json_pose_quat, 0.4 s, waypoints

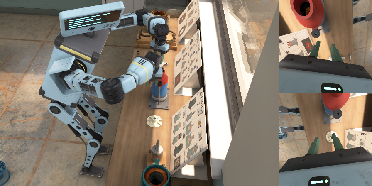R 475 -123 245, -3 20 -98, 99 13 -1, 42. L 494 124 232, -4 -10 -99, -89 45 -1, 35. Base. Camera 581 -1389 1360, -10 72 -68, 99 13 0
{"right": {"position": [0.475, -0.123, 0.245], "rotation": [0.079, -0.658, -0.746, -0.064], "gripper": 0.042}, "left": {"position": [0.494, 0.124, 0.232], "rotation": [0.046, 0.523, -0.851, 0.032], "gripper": 0.035}, "base": [0.000, 0.000, 0.000]}

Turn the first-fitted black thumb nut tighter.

{"right": {"position": [0.492, -0.097, 0.254], "rotation": [0.062, -0.352, -0.934, -0.027]}, "left": {"position": [0.475, 0.159, 0.232], "rotation": [0.057, 0.801, -0.589, 0.085]}}
